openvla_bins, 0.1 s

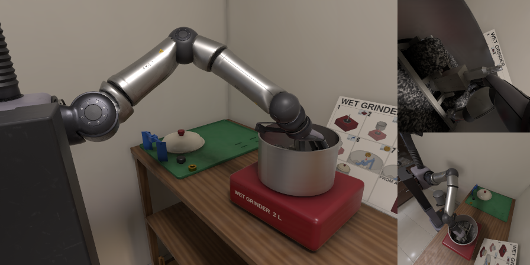R 299 84 725, 20 96 19, 78 -28 57, 51, tips 13 7 105, 18 71 105, 3 71 106, -11 69 102. Base. Camera 532, -6 -92 -38

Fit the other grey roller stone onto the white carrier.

128 128 128 128 128 128 168 128 127 128 128 129 128 128 129 128 128 130 128 128 128 128
